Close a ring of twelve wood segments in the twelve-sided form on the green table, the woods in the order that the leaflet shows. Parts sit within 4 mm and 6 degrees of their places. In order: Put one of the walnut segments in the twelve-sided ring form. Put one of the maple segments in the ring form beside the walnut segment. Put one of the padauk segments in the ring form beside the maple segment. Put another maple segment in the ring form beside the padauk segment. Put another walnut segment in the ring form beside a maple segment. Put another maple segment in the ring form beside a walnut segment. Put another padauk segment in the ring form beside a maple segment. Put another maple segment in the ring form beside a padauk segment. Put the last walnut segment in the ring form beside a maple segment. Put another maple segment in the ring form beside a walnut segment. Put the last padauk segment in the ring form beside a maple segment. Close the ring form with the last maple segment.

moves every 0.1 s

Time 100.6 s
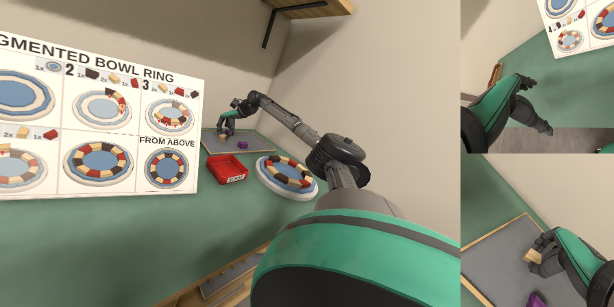C529 R506571414500600500428500569026t515526624i524567626m506567625r490540566l479539559e570534328 L419551241500600500578500438096t515512623i521394624m504394625r487393622l472396602e401548164 E448518

R500505500t500503500m500497500
Rt500501500m500499500
Rt501508498i499497499m500498499r500500498l500500499
R500498500t501513496i499494498m500496498r500500497l500500497
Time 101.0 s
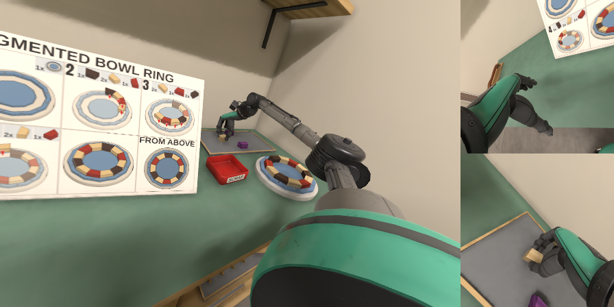C529 R506573414500600500428500569024t515527624i524565626m506566625r490540565l479539559e570535328 L419551241500600501578500438096t515512623i521394624m504394625r487393622l472396602e401548164 E448518

R500486500m500495498
R501473499500501500500t501513497i499492498m499493498r500500497
R504468497500507500500r500500497l501501498
R507472494500515500500i499492498l501501498
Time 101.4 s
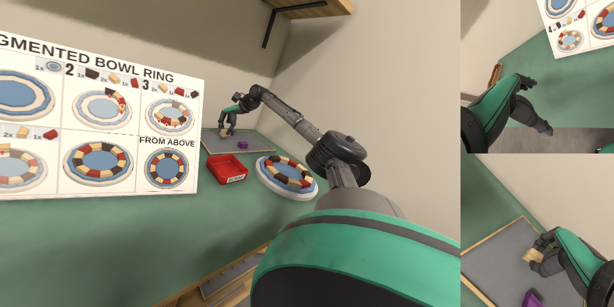C529 R507564414499600500430500572022t515528624i524564626m506565625r490540562l479539556e570533328 L419551241500600500578500438096t515512623i521394624m504394625r487393622l472396602e401548164 E448518

R513482490500525499500m500494498r500500497l501501498
R518492487500533499500t501512497i499493498m500495498l500500498
R520497486500537500500t501511497i499494498r500501497l500500498
R521499486500538500500t501510498l500500498
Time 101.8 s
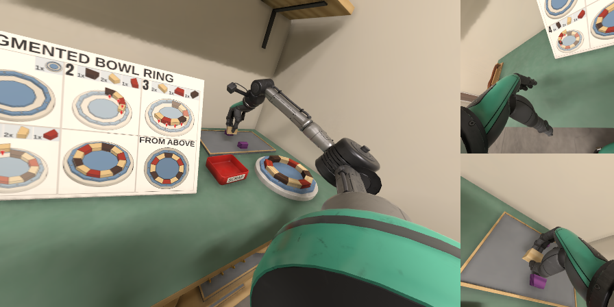C529 R514559409499600500467499594022t515528624i523564625m506565625r491540559l479540553e577535325 L419551241500600500578500438096t515512623i521394624m504394625r487393622l472396602e401548164 E448518

R521500485499538499500t501509498i500495499m500496499l500501498
R520500485499538499500r499501498
R520500485499538499500
R521500486499538499500t501509498r499501499l500501499
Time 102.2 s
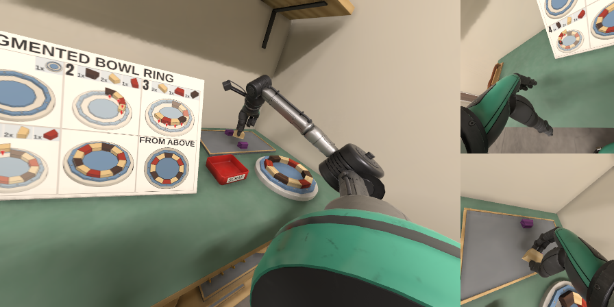C529 R523559403499600501522500598022t515528624i524564626m506565625r490542556l479541551e579537324 L419551241500600500578500438096t515512623i521394624m504394625r487393622l472396602e401548164 E448518

R520500485499538499500t501508498r500502499
R520501485499538499500i499496499m500497499
R521501485498539499500t501507499r500501500
R519501486498537499500l500500501
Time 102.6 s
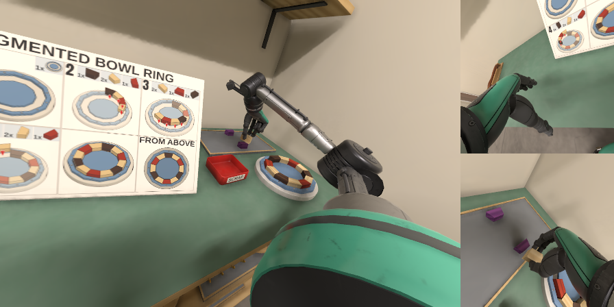C529 R531559397499600501570500571022t515527624i524564626m506565625r490543556l478542551e577535325 L419551241500600500578500438096t515512623i521394624m504394625r487393622l472396602e401548164 E448518

R512500489498527499500r500500501e491487502
R508501493499517499500t501507498e496484499
R507500495499512499500t501506498i500497499m500498499r500499501l501499501e497480498
R507500495499511499500r500499501e498481497
